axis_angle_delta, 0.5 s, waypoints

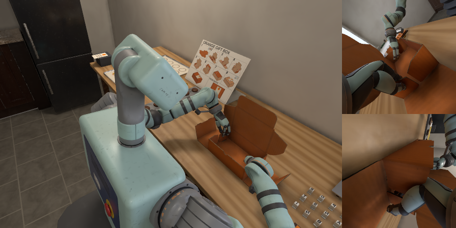R 537 -95 25, 73 -17 -66, 14 98 -11, 28, tips 13 13 105, 18 54 106, 3 54 105. L 538 116 49, 10 -17 -98, -2 99 -17, 0, tips 11 -33 104, 17 -41 105, 3 -44 105. Base. Camera -104 -369 757, 45 66 -61, 82 -57 0

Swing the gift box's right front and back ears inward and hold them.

right position: 0.0 -0.1 -0.5; rotation: -0.05 -1.00 0.03 1.9; gripper: 1.7; thumb: 0.0 0.0 0.0; index: 0.0 -1.2 0.0; middle: 0.0 -1.1 0.0
left position: 0.0 0.0 -0.4; rotation: -0.01 0.98 0.18 0.4; thumb: 1.3 -2.6 -1.3; index: -0.2 1.9 -1.0; middle: 0.1 0.8 -0.5
